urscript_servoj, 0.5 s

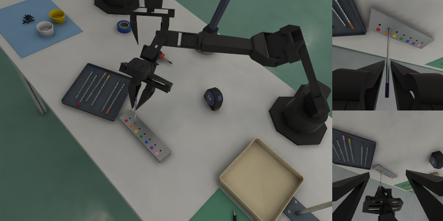R joints 63 2 106 -17 40 28, 307 -72 170, 41 40 -82, -70 71 -1, 66. L joints 56 44 51 -39 74 76, 494 46 124, 62 16 -77, -23 97 1, 11. Camera 785 295 713, -48 -25 -84, -63 77 14
servoj([1.0967, 0.0310, 1.8435, -0.2915, 0.6978, 0.4814]) # right
rq_move(0) # right
servoj([0.9781, 0.7645, 0.8837, -0.6805, 1.2923, 1.3339]) # left
rq_move(213) # left

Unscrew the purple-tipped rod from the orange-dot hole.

servoj([0.8894, 0.5032, 1.2705, -0.4774, 0.8047, 0.7565]) # left
rq_move(206) # left
